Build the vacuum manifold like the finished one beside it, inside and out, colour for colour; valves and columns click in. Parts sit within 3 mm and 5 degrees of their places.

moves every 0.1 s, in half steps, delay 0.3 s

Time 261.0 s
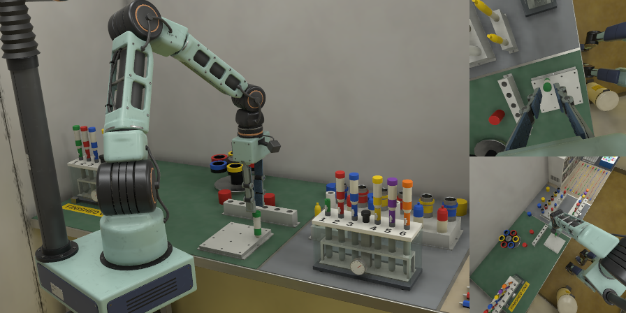C519 R496664642500600500448500415032e438540603

R500522500
R501528503
R502526501
R500522500
R500512500
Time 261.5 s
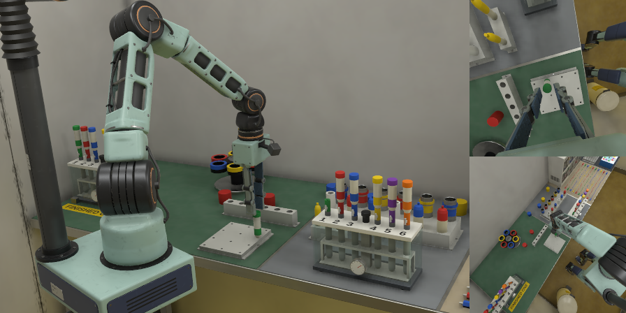C519 R496667642500600500448499415032e439541604

R500504500
R500500500500498500500
R500500500500498500468
hold
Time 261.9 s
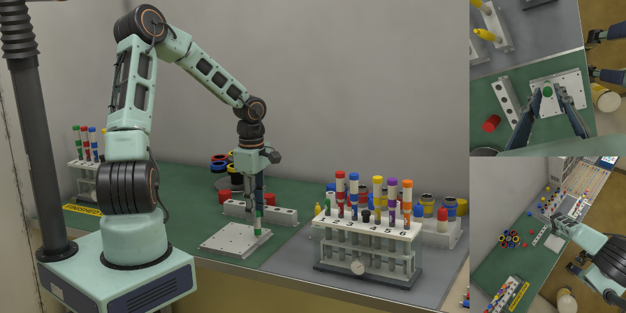C519 R496671642500600499448499415032e440544607

hold
hold
hold
hold
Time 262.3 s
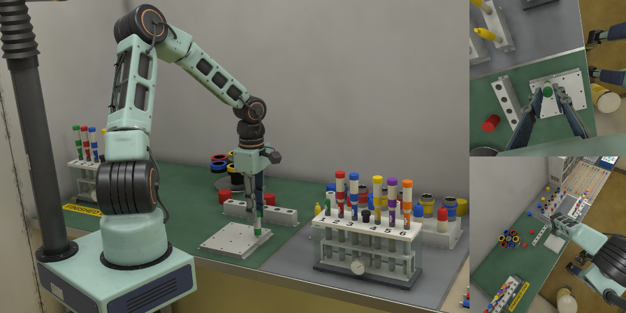C519 R496672642500600499449499414022e440544607

hold
hold
R500492500
R500480500
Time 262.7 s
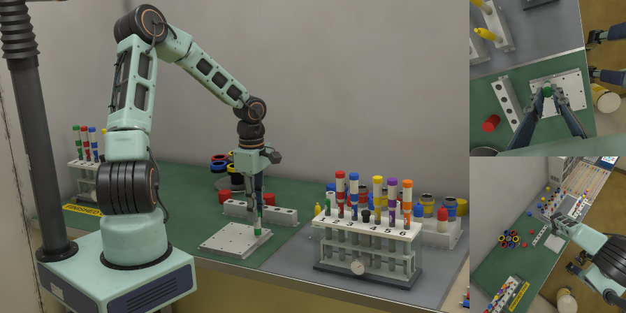C519 R496672642500600499449499414020e440544607

R500460500
R500444500
R504426495
R509410490
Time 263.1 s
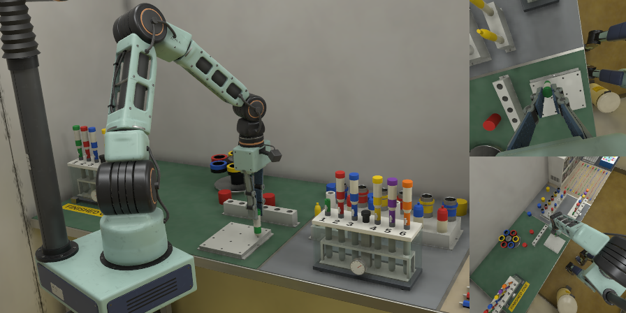C519 R496669642500600500449499414020e440543606

R518408483
R527410475
R540418467
R550428457e511486472
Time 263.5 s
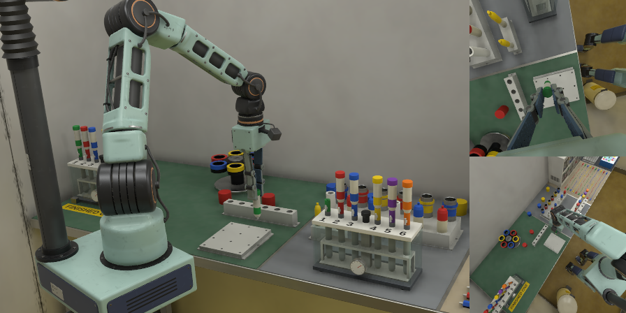C519 R497653641500600500449500414020e437536597

R558440450500502500500e515492480
R564450445
R570460439
R573470437
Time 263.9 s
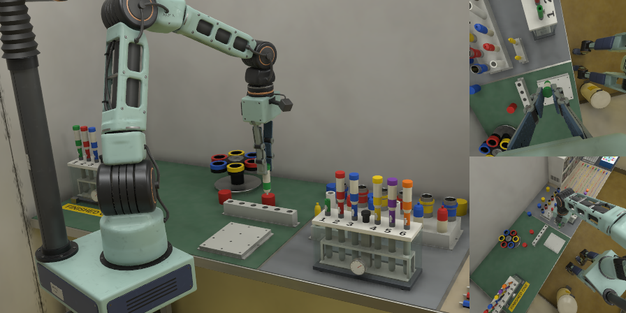C519 R505635634500600500449500414020e439531588

R573474437
R570476439498502499500
R562480444
R553486452
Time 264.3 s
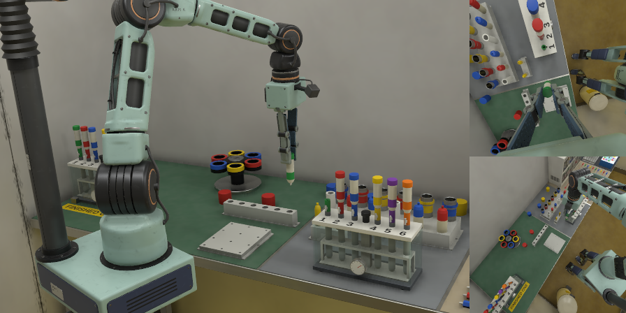C519 R521625621500600500448500415020e444531585

R541500465
R526514477
R514526488
R506528496
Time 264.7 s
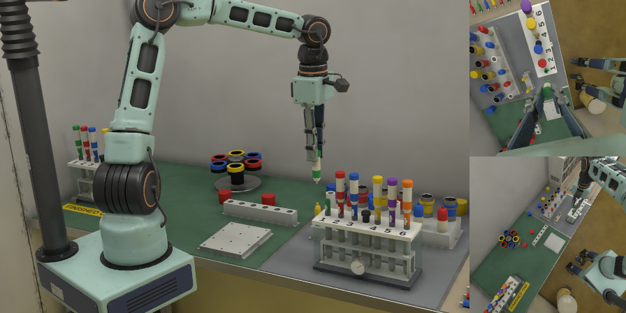C519 R535621609500600499447499415020e452533586

R503520499
hold
hold
R499500502
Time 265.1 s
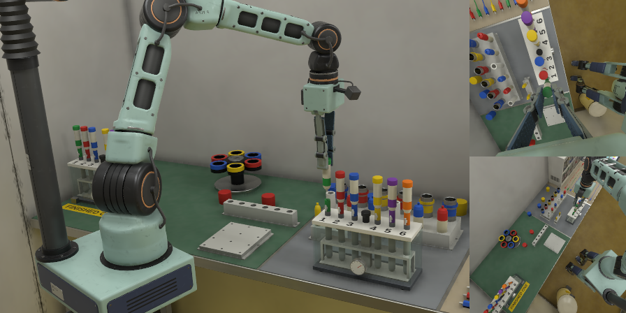C519 R539626605500600499447499415020e456534587

hold
hold
R500506500
R499512502503500499500
R499516502
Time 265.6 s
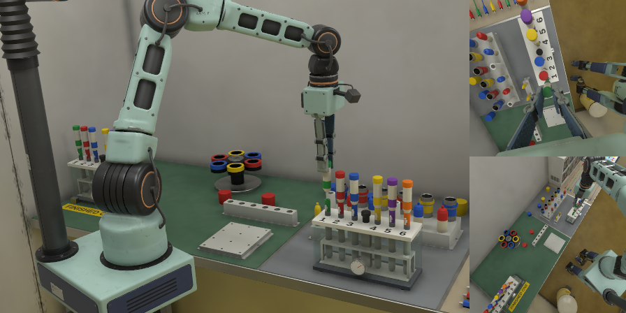C519 R539627605500600499447499415020e456534587

R497516501
R500518500
R500518500
R500522500
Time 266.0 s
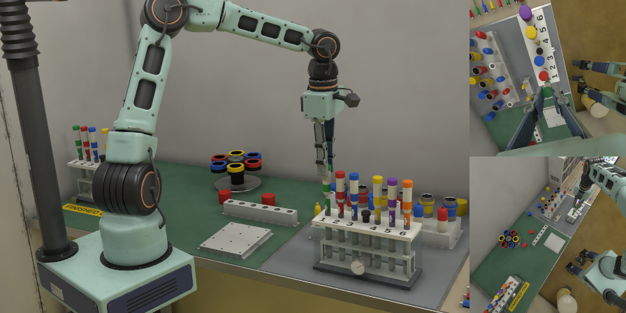C519 R539629606500600500447501415020e456534588

R500522500e502508513
R500530500e503508516
R499538502
R499542502
